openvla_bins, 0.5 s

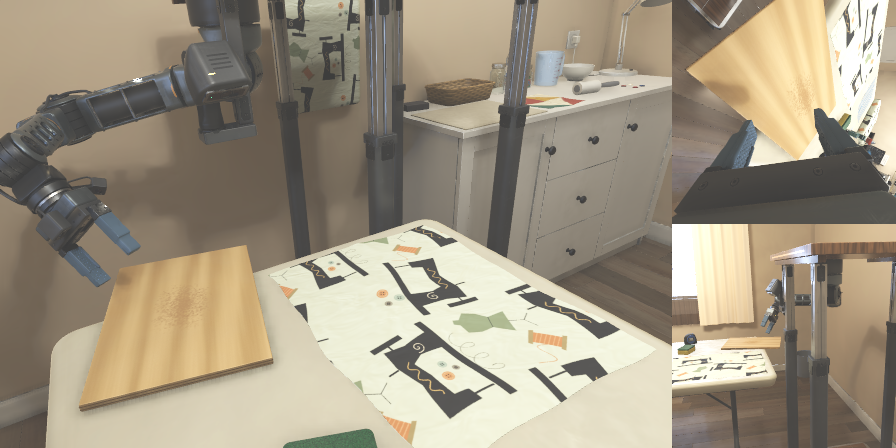R -367 63 720, 67 74 9, 72 -61 -34, 81. Camera 1231, -6 -90 -44

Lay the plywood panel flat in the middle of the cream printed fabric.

103 140 150 116 122 62 212
